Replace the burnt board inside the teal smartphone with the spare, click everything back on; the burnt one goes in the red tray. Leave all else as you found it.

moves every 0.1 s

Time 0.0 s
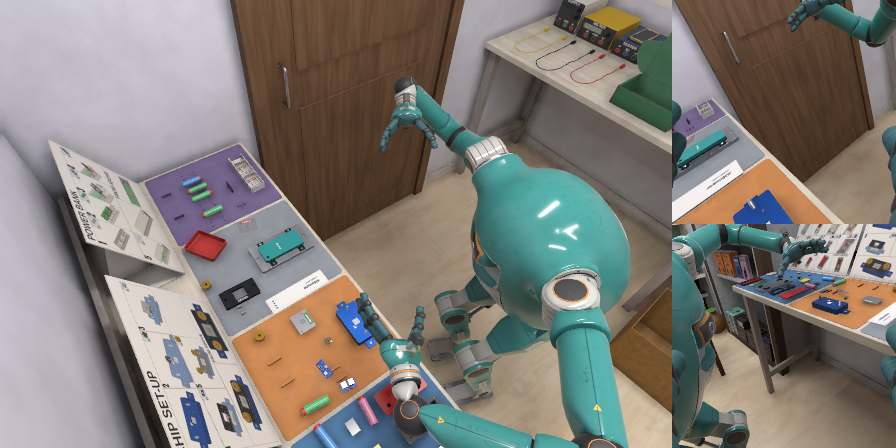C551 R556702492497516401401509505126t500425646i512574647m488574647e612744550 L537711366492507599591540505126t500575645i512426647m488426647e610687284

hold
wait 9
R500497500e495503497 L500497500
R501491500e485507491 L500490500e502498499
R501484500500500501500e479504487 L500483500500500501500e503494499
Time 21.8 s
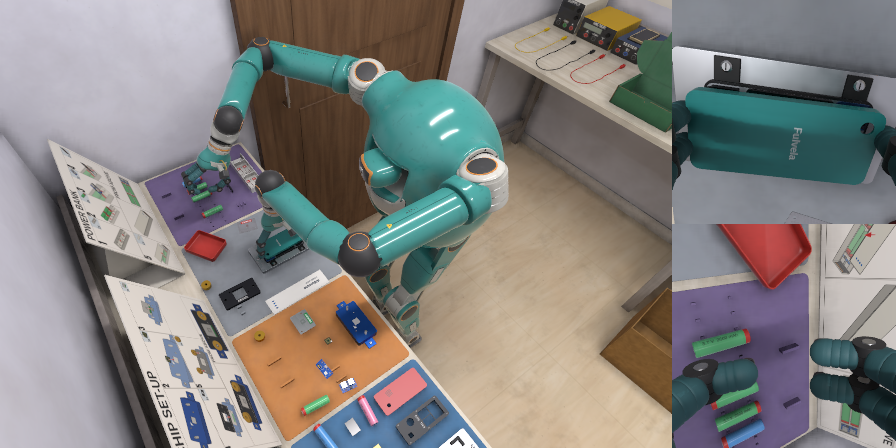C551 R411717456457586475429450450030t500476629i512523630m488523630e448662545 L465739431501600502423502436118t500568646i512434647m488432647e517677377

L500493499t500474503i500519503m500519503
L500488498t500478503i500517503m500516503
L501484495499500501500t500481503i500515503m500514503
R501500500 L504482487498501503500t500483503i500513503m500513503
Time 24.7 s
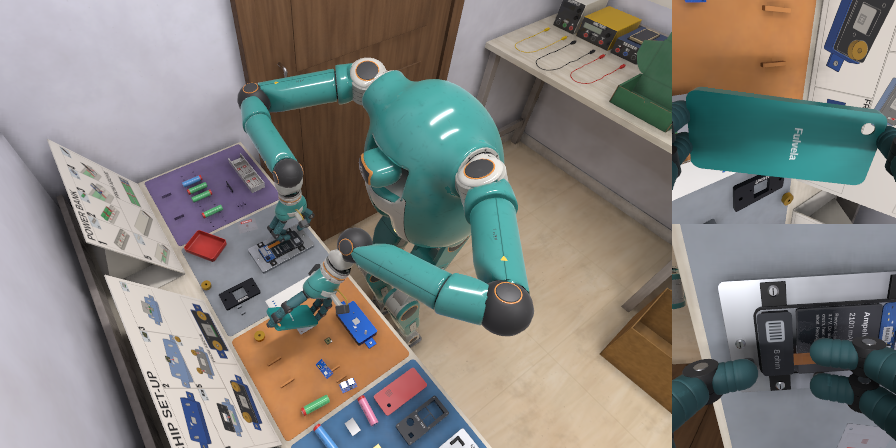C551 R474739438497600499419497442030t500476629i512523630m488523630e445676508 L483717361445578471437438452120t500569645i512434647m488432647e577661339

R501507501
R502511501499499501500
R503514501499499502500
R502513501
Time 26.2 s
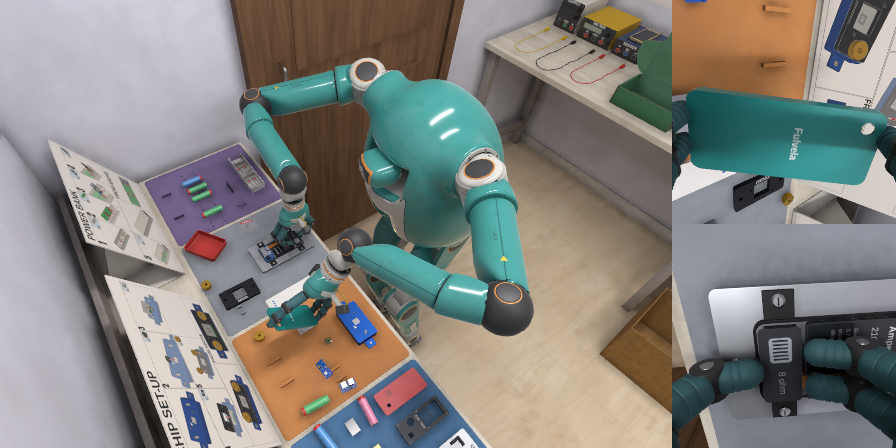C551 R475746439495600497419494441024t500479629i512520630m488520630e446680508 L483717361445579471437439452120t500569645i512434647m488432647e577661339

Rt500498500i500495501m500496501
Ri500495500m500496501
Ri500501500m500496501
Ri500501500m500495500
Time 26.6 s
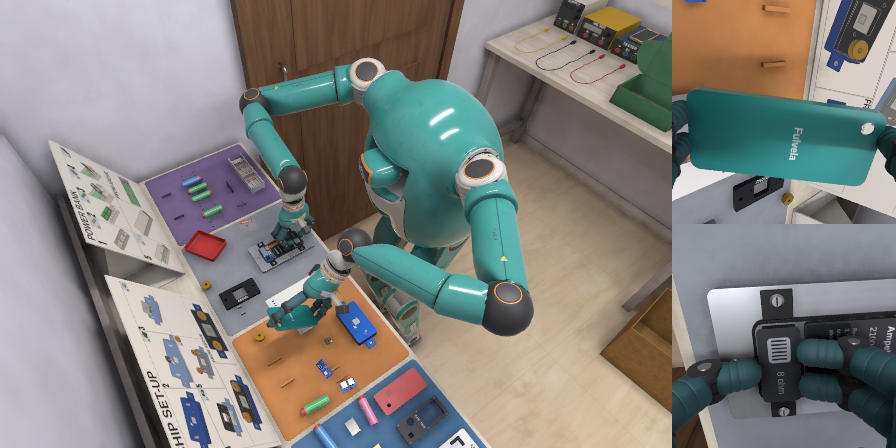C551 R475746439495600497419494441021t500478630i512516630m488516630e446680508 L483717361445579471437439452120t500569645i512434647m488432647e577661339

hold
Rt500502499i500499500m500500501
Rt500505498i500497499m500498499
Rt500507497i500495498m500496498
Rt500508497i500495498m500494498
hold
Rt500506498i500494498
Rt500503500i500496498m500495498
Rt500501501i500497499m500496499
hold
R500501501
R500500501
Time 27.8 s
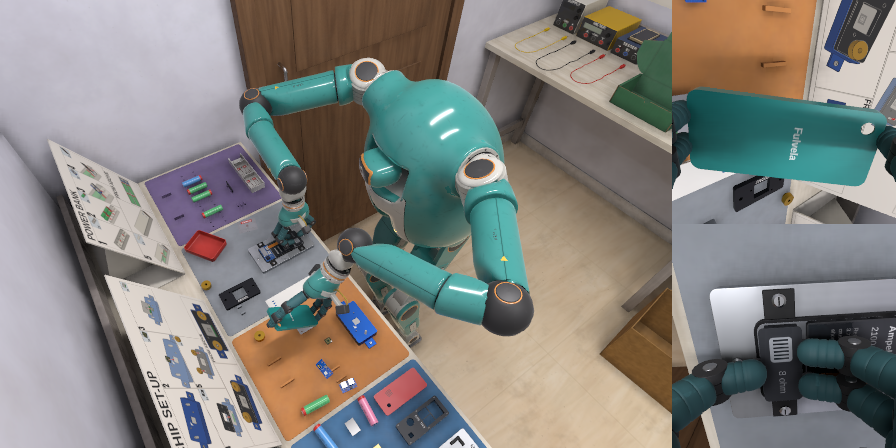C551 R475746439495600497419495441018t500481629i512516631m488516631e446680508 L483717361445579471437439452120t500569645i512434647m488432647e577661339

R500497501
R501495501
R500491501t500502499i500496497m500495497
R500491500t500503499i500496498
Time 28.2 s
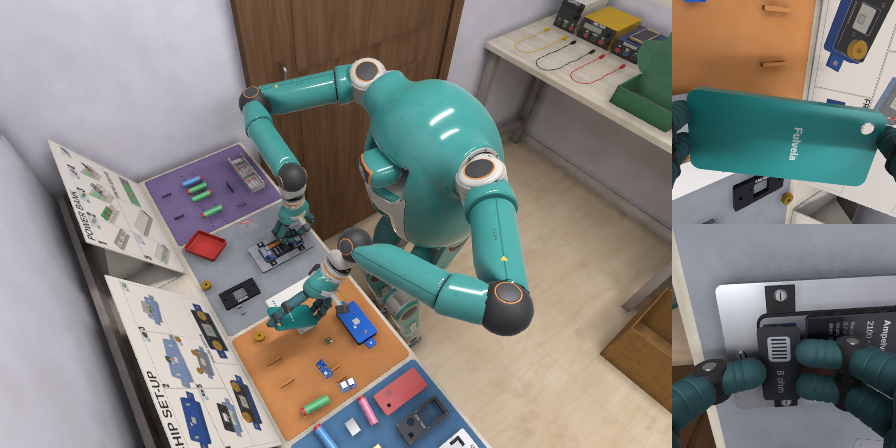C551 R475744439495600498419495441017t500481630i512515630m488515630e446679508 L483717361445578471437438452120t500569645i512434647m488432647e577661339

R500494499m500496499
Rt500504498i500497499m500497499
R500500500
hold
hold
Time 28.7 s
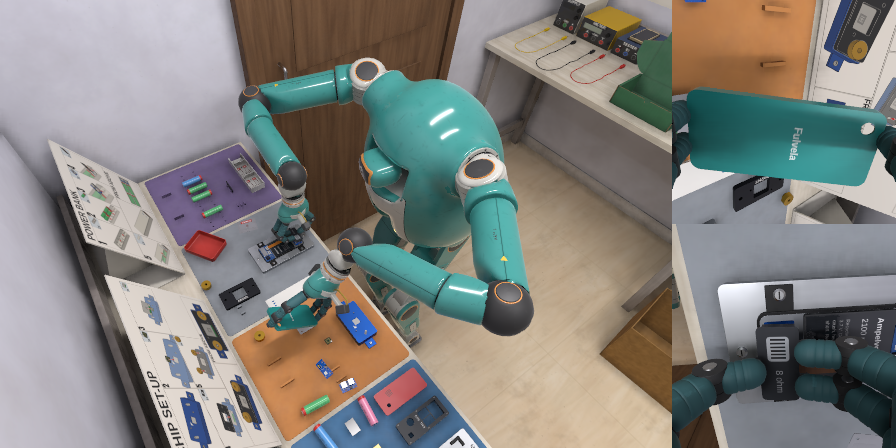C551 R475743439495600498419495441016t500481630i512514630m488514630e446678508 L483717361445578471437438452120t500569645i512434647m488432647e577661339

R500498501
R498496502500499500500
R494495506501497499500
R489496511501495498500m500498499
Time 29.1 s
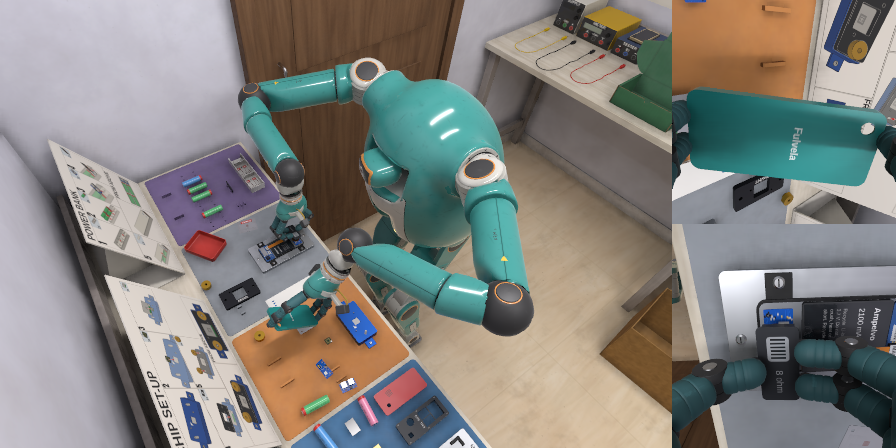C551 R473741441496600498421496439016t500481630i512514630m488514630e445677510 L483717361445578471437438452120t500569645i512434647m488432647e577661339

R483498517502492497500
R479500522503490496500
R478502524503489496500
R478505523503490496500i500498499e499494523
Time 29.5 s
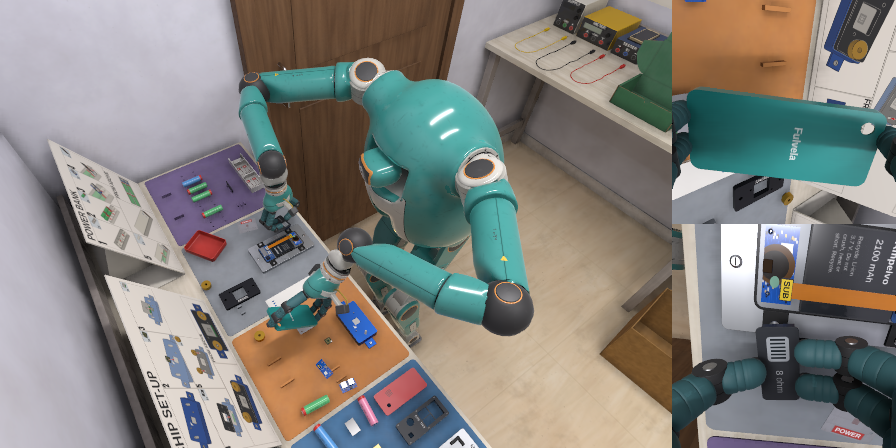C551 R464741450502600502431502428016t500481630i512514630m488514630e444675520 L483717362445578471437438452120t500569645i512434647m488432647e577661339

R482509518503492497500
R487511513502494498500t500503498
R493513508501496499500
R497514503
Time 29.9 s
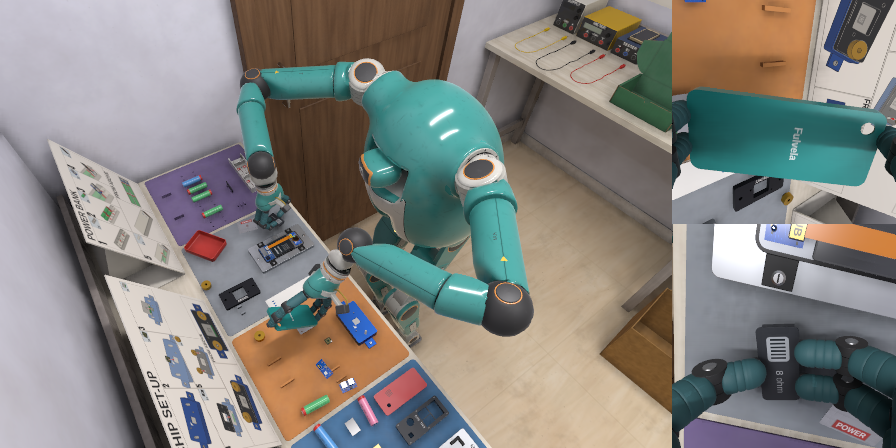C551 R459746455505600505437506422016t500481630i512514630m488514630e444675526 L483717361445578471437438452120t500569645i512434647m488432647e577661339

R499511500
R500508500
R501505500
R500503500
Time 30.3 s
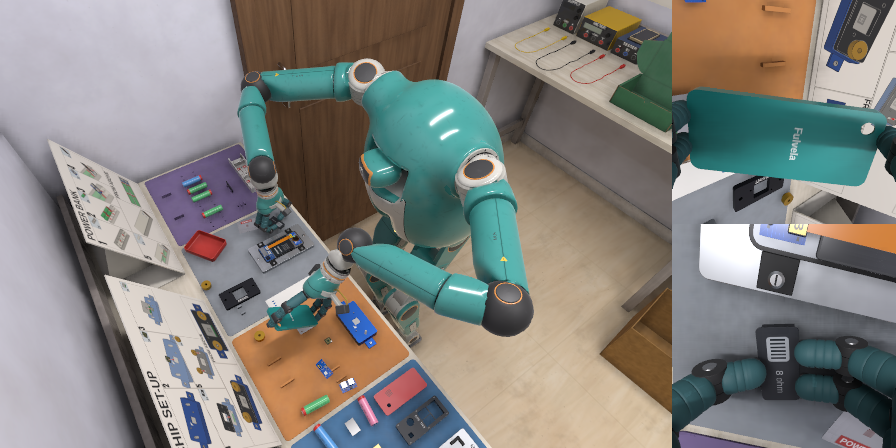C551 R459749455504600505437506422016t500481630i512514630m488514630e445678526 L483717361445578471437438452120t500569645i512434647m488432647e577661339

hold
hold
Ri500498500m500498500
Rt500501499i500501500m500501500
Rt500498500i500505501m500506501
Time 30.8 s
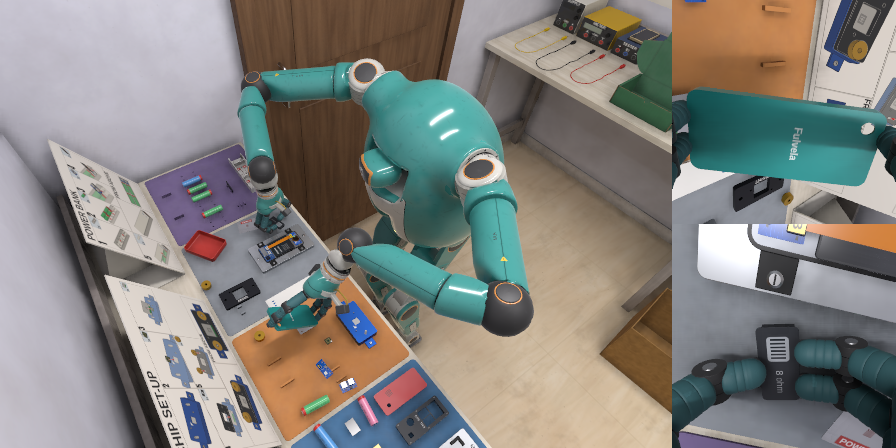C551 R459750455504600505437506422016t500481630i512514630m488514630e445678526 L483717361445578471437438452120t500569645i512434647m488432647e577661339

Rt500495501i500508501m500509501
Ri500509500
Rt500495501i500506500m500505500
Rt500498500
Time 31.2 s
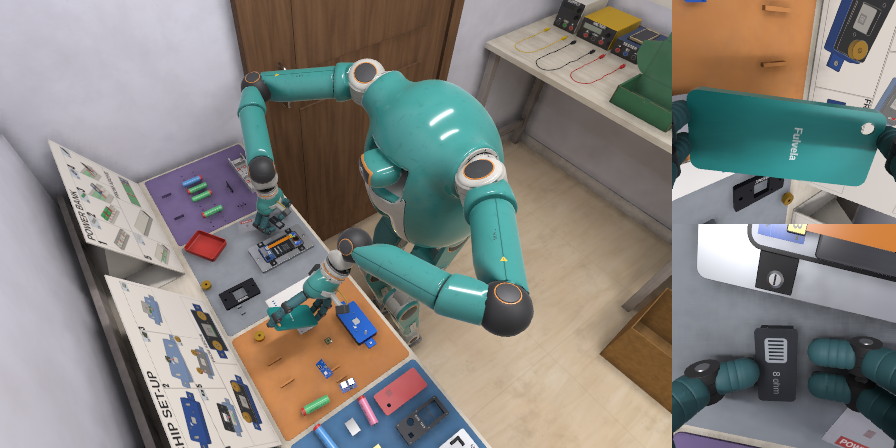C551 R459750455504600505437506422028t500477630i512522631m488522631e445678526 L483717361445578471437439452120t500569645i512434647m488432647e577661339

Rt500500499i500501500
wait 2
R500499500
R500495500
R500490500
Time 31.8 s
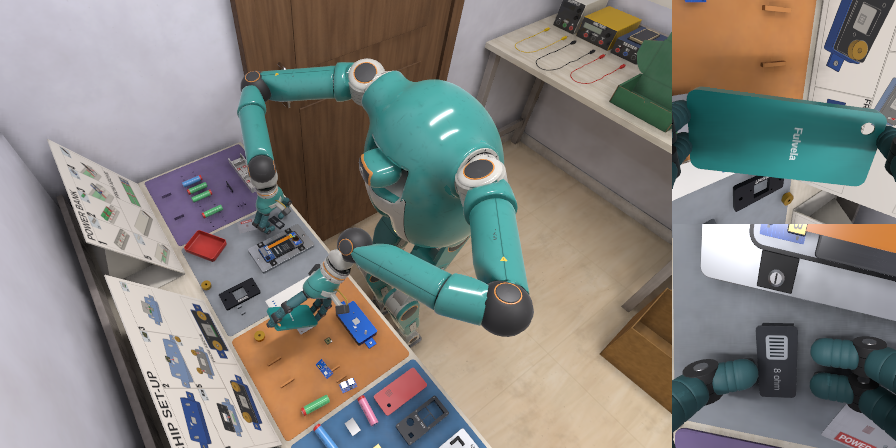C551 R459748455504600505437506422030t500476629i512523631m488523631e445677526 L483717361445578471437439452120t500569645i512434647m488432647e577661339

R501486500
R501484500 Lt500488503i500511502m500510503
R500488500
R500494500
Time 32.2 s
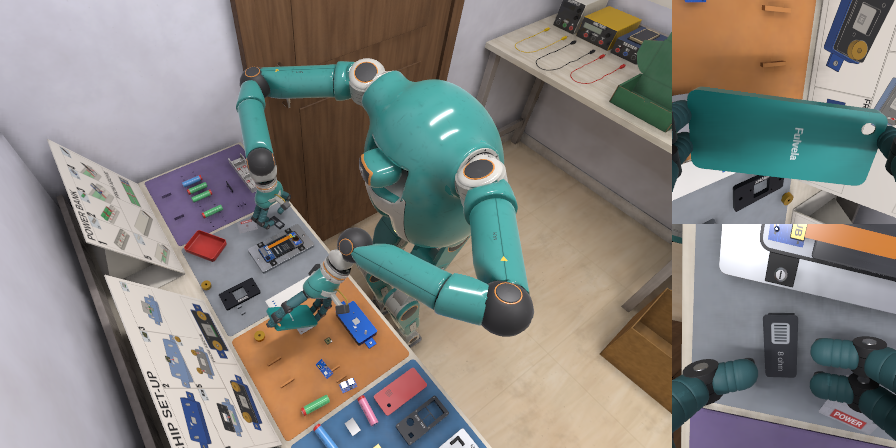C551 R459743455504600505437506422030t500476629i512523631m488523631e444674526 L483717361445578471437438452120t500570645i512434647m488432647e577661339

hold
hold
hold
R500499499500498500500t500505500i500495500m500495500
R501499498500496499500
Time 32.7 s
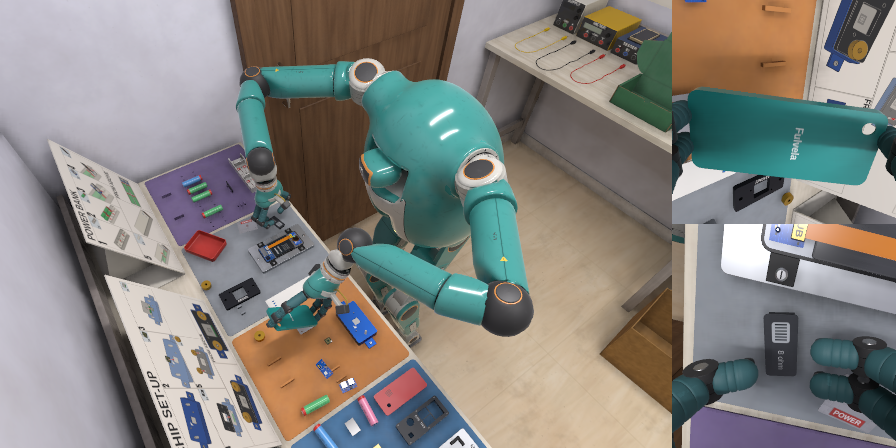C551 R459742455504600505438506422029t500477629i512523631m488522631e444674526 L483717361445578471437439452120t500570645i512434647m488432648e577661339

R503498497499492499500i500495500m500495500
R504497496499489500500t500503500i500495500m500495500
R504496496499486500500t500502500i500495500m500496500
R505496495500484499500t500502500
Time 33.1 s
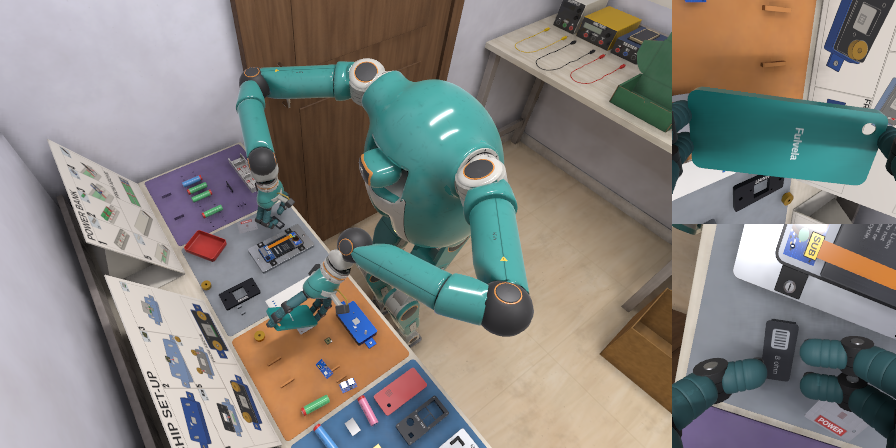C551 R461741454504600504449506414019t500481629i512517631m488517631e444674525 L483717361445578471437439452120t500570645i512434647m488432648e577661339

R506496495500483499500t500498500i500499500m500499500
R505497495499483499500t500502499i500498499m500497499
R505498495499484499500t500502500i500499500m500499500
R505499495499484499500t500504499i500497499m500497499
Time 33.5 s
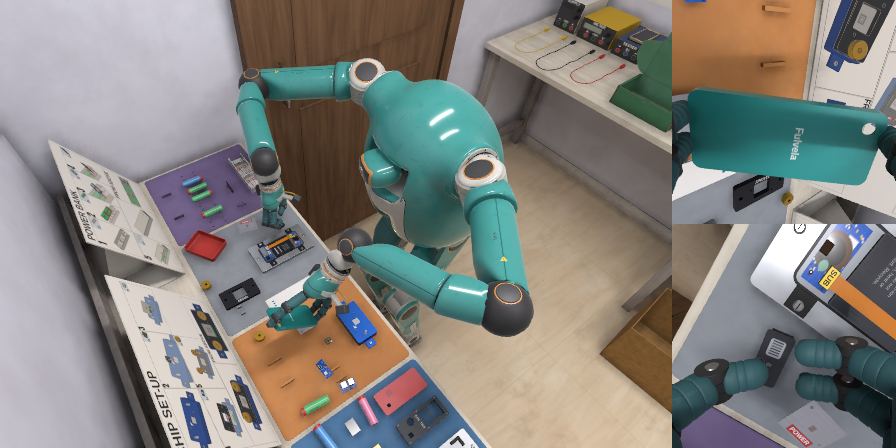C551 R463740451505600504475505403014t500483629i512514630m488514630e444674522 L483717361445578471437439452120t500570645i512434647m488432648e577661339

R505499495499483499500t500502500i500500501m500501500
R505499495499483499500e500497493
R506499495500484499500
R506499495500484499500i500501500
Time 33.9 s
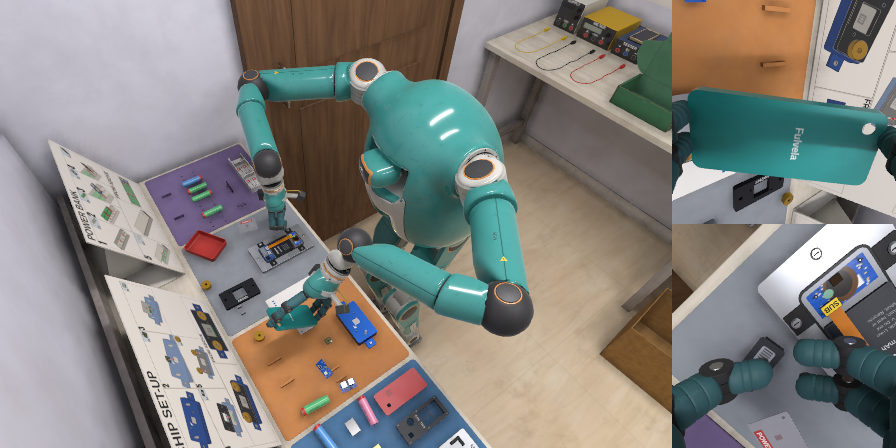C551 R466739449505600505501505400012t500485629i512514631m488514630e444673519 L483717361445578471437438452120t500570645i512434647m488432648e577661339

R505500495499484499500
R504499494499484499500
R505499494499483499500 Li500509502m500508502
R505499495499483499500
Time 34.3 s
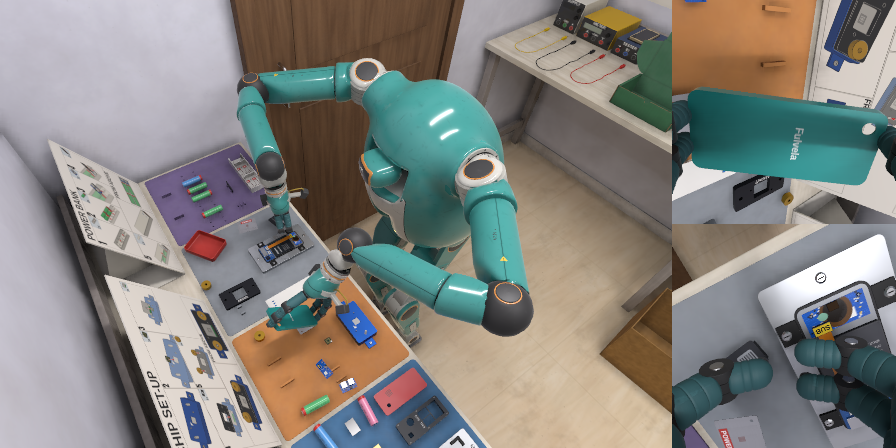C551 R468739447506600505526503404013t500485629i512514631m488515630e444673516 L483717361445578471437439452120t500570645i512434647m488432647e577661339

R505500495499484499500
R505500495499484499500
R505501495499483499500
R505502494499483499500
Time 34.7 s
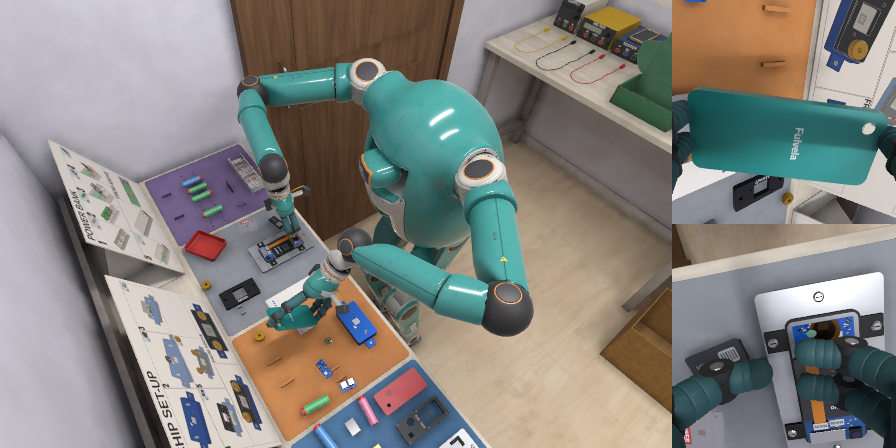C551 R470739445506600505547501412013t500485629i512514631m488515630e444674514 L483717361445578471437439452120t500570645i512434647m488432647e577661339

R505503495499484499500
R505503495499485499500
R505505496499486499500
R504506497499489499500
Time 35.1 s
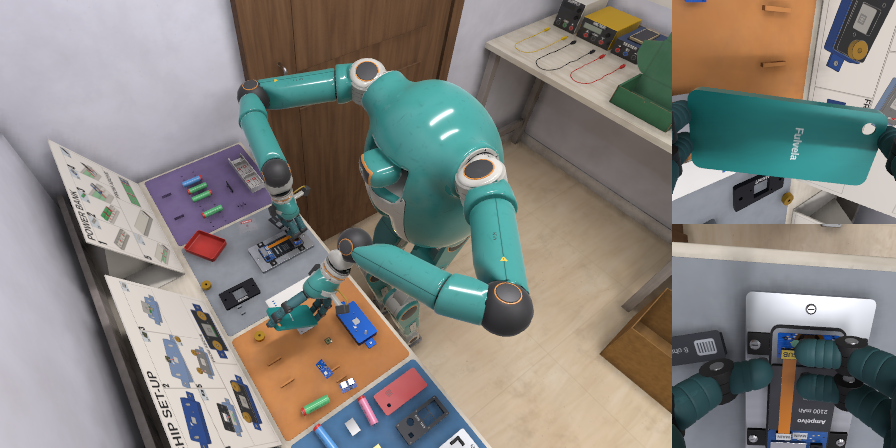C551 R473740443507600505569499428013t500485629i512514631m488515630e445676511 L483717361445578471437439452120t500570645i512434647m488432647e577661339

R502506498499493500500
R501506499500496500500
R501504500
R500502500
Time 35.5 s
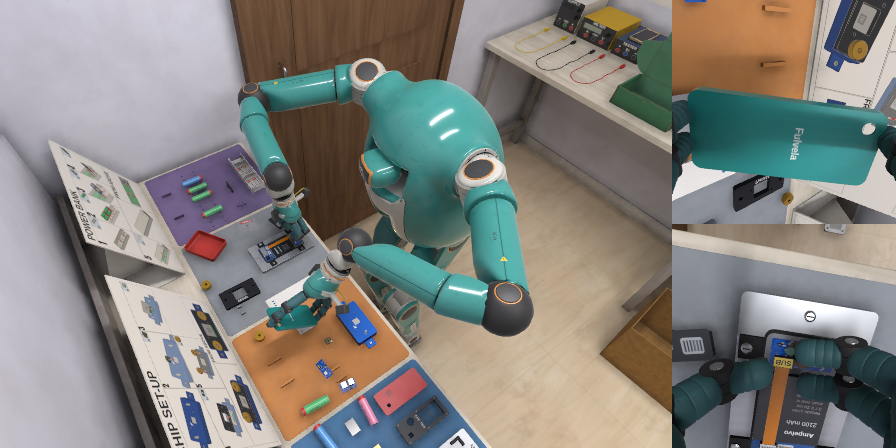C551 R473743442507600505574498433013t500485629i512514631m488515630e445677510 L483717361445578471437439452120t500570645i512434647m488432647e577661339

hold
hold
hold
R501502500
R501503500
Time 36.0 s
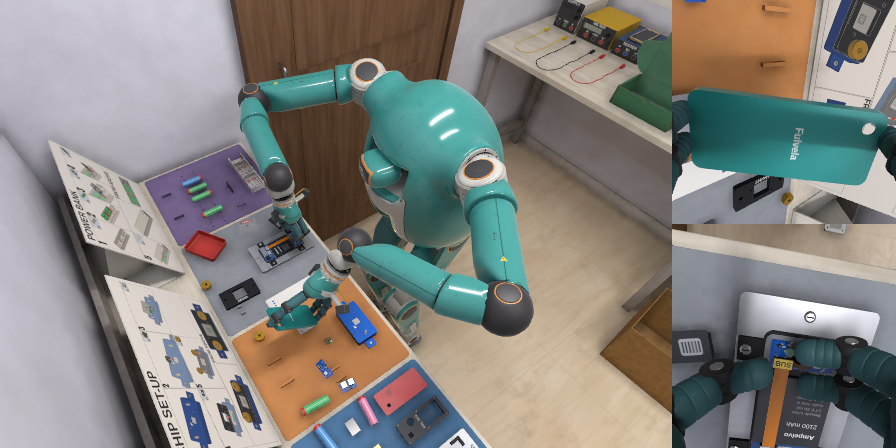C551 R473743442507600505574498433013t500485629i512514631m488515630e445677510 L483717361445578471437438452120t500570645i512434647m488432647e577661339

R501505500
R501507500499500499500e500500501
R501507501e500501502
R500505501
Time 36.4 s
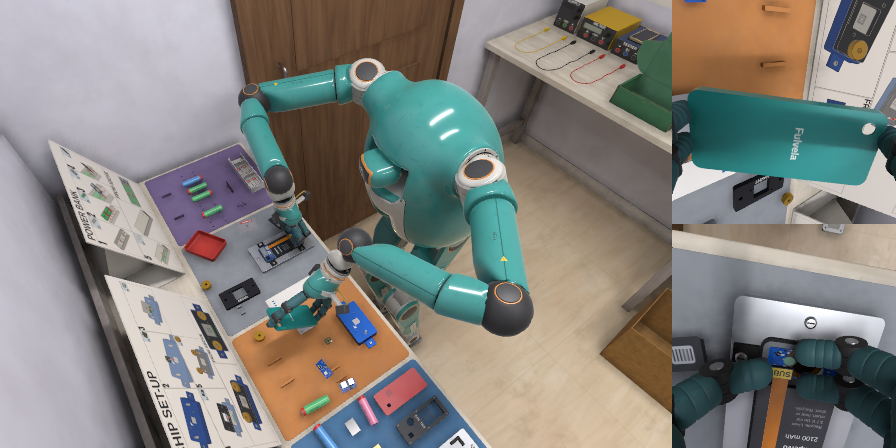C551 R474746442508600504574497433013t500485629i512514631m488515630e445678510 L483717361445578471437438452120t500570645i512434647m488432647e577661339

R500504500
R500502499
R500501500
hold
Rm500500501
Rt500499501
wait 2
Rt500504501i500496500m500496501
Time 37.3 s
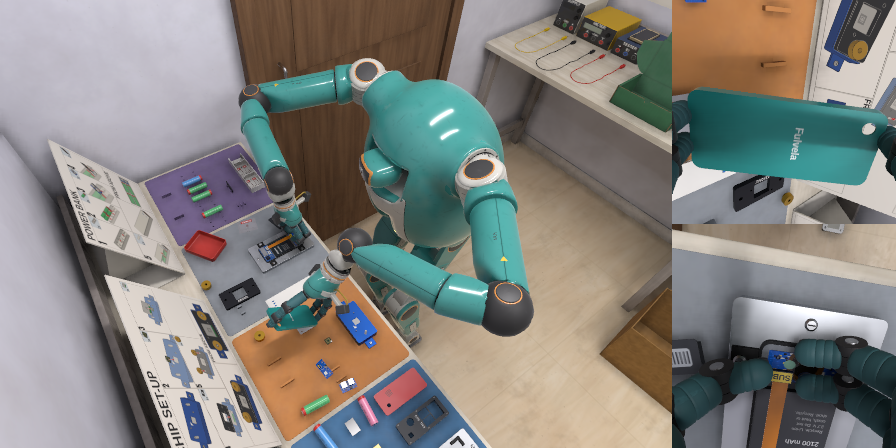C551 R474747442508600504574497433013t500485629i512514631m488514630e445679510 L483717361445578471437439452120t500570645i512434647m488432647e577661339

Ri500495500
Rt500505500i500495500m500495500
Rt500498500i500495500m500499500
Ri500495500
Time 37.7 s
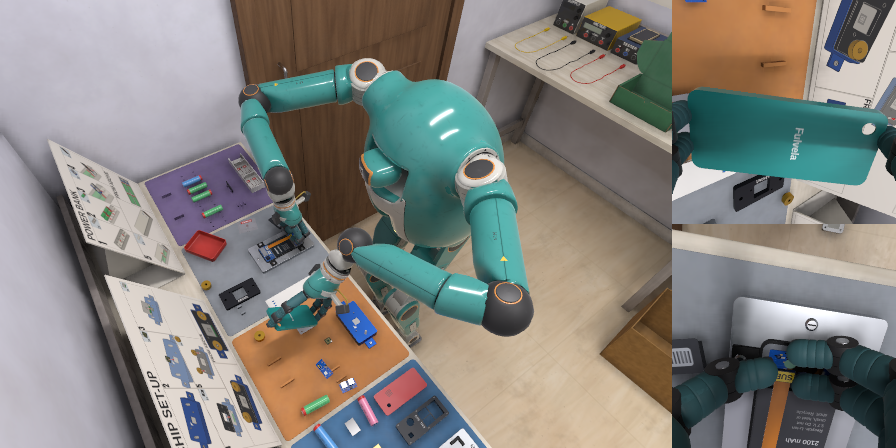C551 R474746442508600504574497433006t500487630i512509631m488512631e445678511 L483717361445578471437439452120t500570645i512434647m488432647e577661339

Ri500495500
Rt500503499i500500499m500498499
Rt500505498i500499498m500497499
Rt500506498m500496499
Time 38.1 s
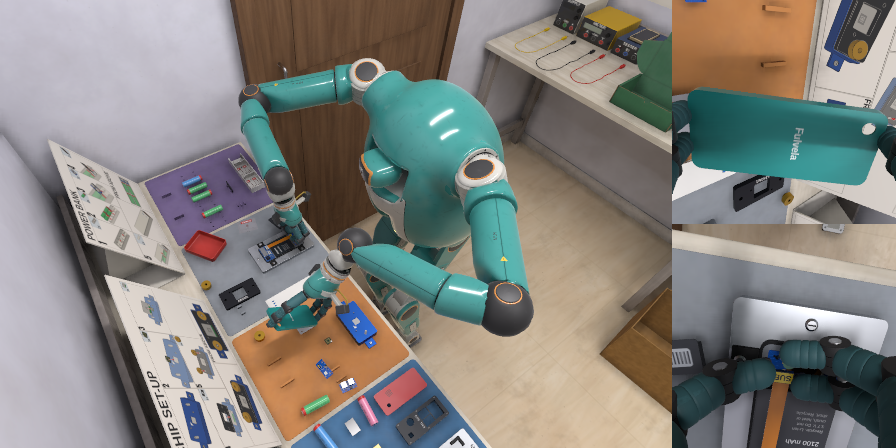C551 R474747442508600504574497433005t500487629i512506630m488511630e445679510 L483717362445578471437439452120t500570645i512434647m488432647e577661339

hold
Rm500495498
R500501501
hold
hold
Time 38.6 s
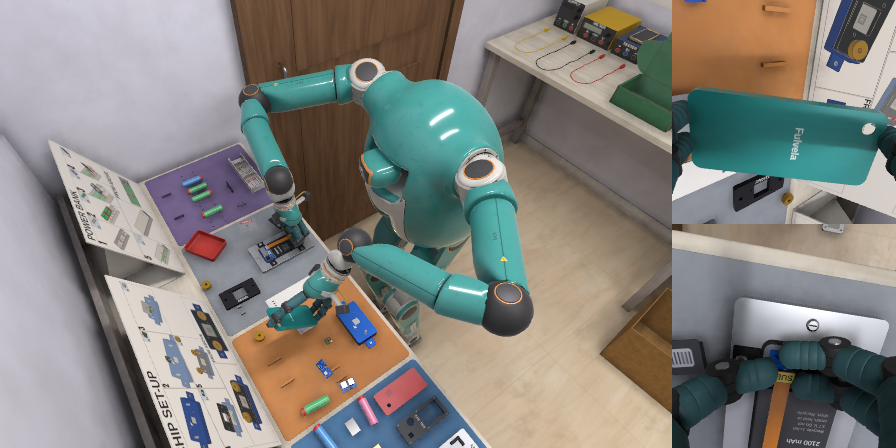C551 R474747442508600504574497433004t500488629i512506629m488512631e445678511 L483717361445578471437439452120t500570645i512434647m488432647e577661339

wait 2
R500500500
R500499500
R500497500i500498499m500493497
R500495500t500505497
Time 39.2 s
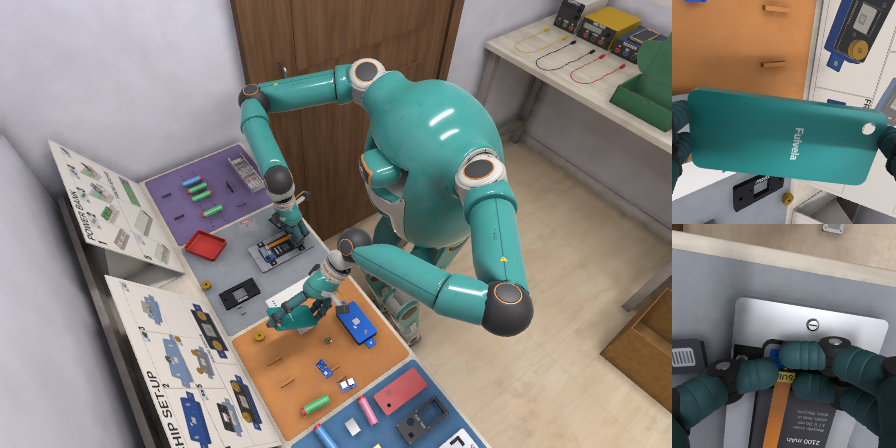C551 R474746442508600504574497433004t500488629i512505629m488512631e445678511 L483717361445578471437439452120t500570645i512434647m488432647e577661339

R500494500
R500495500
R500496500i500499500m500491495
R500497500
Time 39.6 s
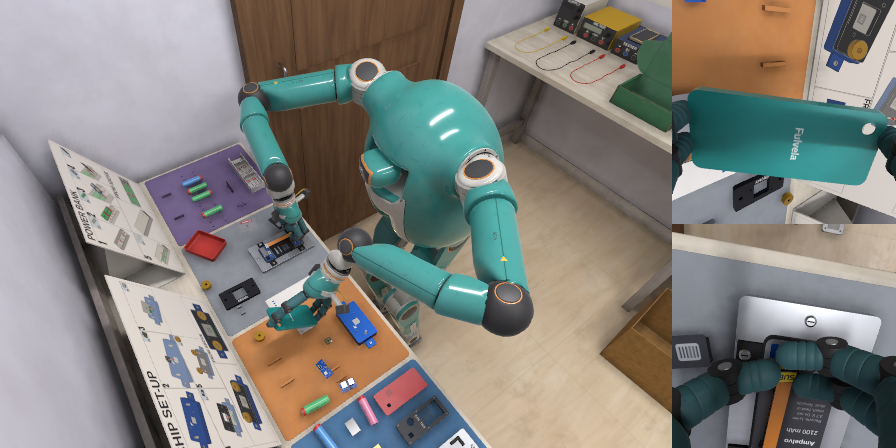C551 R474744442508600504574497433002t500489628i512504628m488512632e445677511 L483717361445578471437438452120t500570645i512434647m488432647e577661339

hold
hold
hold
R500500499t500503499m500492495
R499499497t500503500
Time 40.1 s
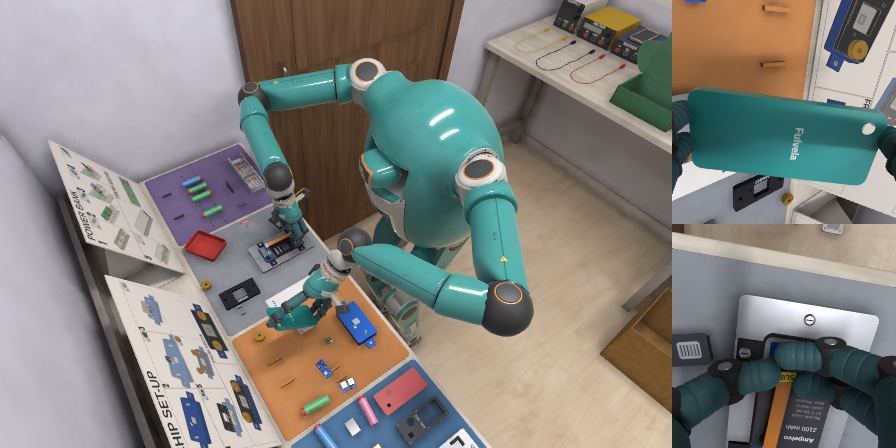C551 R474743442508600504574497433001t500489628i512503628m488512632e445677511 L483717361445578471437438452120t500570645i512434647m488432647e577661339

R498499494500499500500t500502500i500501500
R497500491500498500500
R497502490500498500500
R497504491
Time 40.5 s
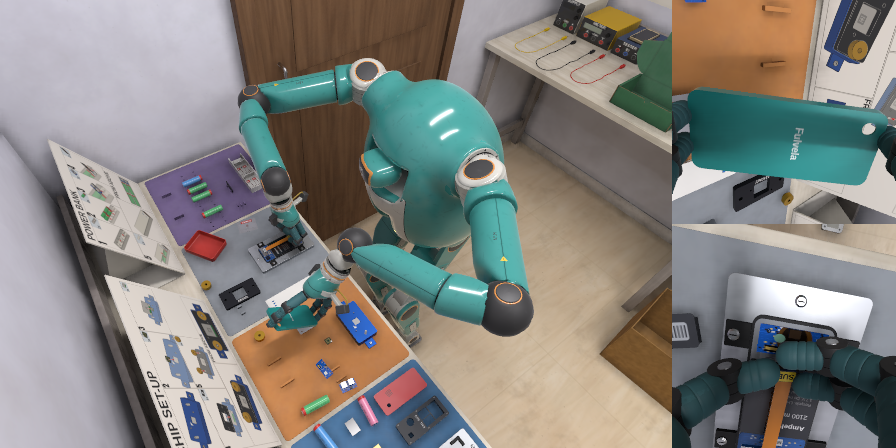C551 R473744439508600504576497435002t500489629i512504628m488512632e445677508 L483717361445578471437439452120t500570645i512434647m488432647e577661339

R498505495500499500500
R499505498
R500504499
Ri500500501
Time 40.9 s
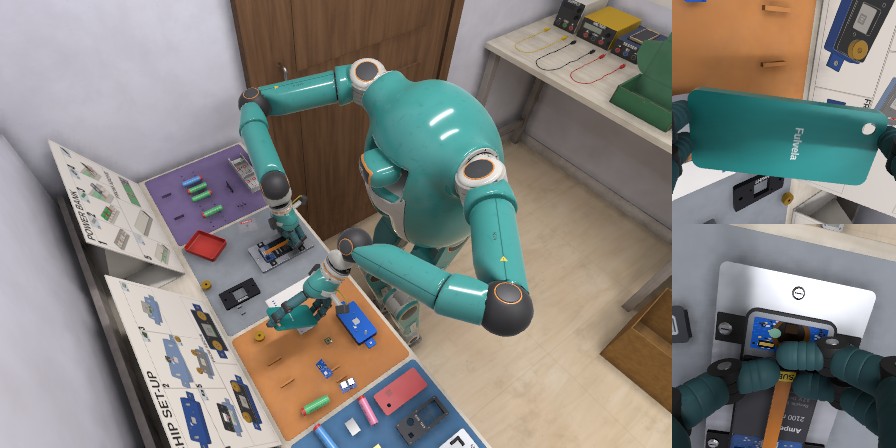C551 R472746437508600504576497435002t500489629i512504628m488512632e446678506 L483717362445578471437439452120t500570645i512434647m488432647e577661339

R500501500t500502500
hold
Lt500487503i500510502m500507501
hold
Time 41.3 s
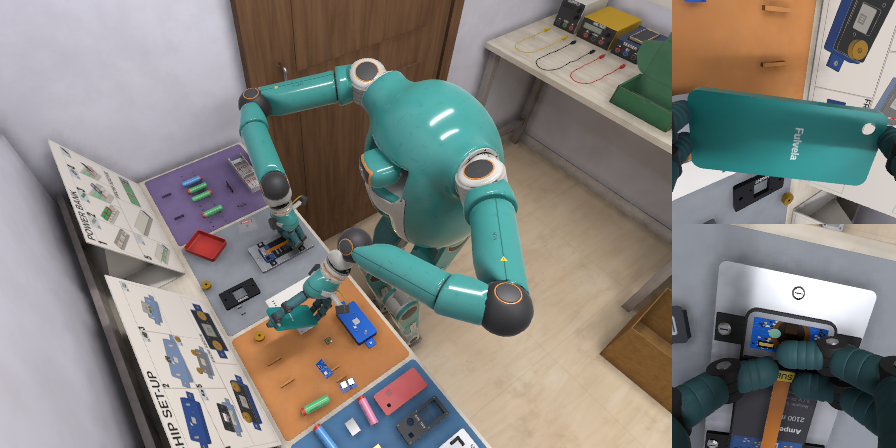C551 R472746437508600504576497435003t500488630i512504629m488512631e446678506 L483717361445578471437438452120t500570645i512434647m488432647e577661339

Rt500502499m500494497
Rt500501500m500498499
Rt500499500i500501500m500501500
Rt500498500i500503500m500502500
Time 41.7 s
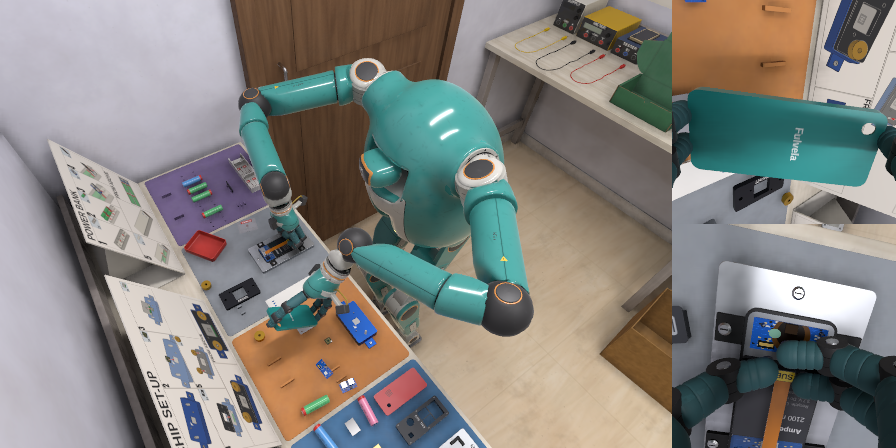C551 R472746437508600504576497435004t500488631i512504629m488512631e446678506 L483717361445578471437439452120t500570645i512434647m488432647e577661339

Rt500496500i500504500m500504500
Rt500495500i500505500m500505500
Rt500488500i500515501m500512500
Rt500478499i500522501m500518500
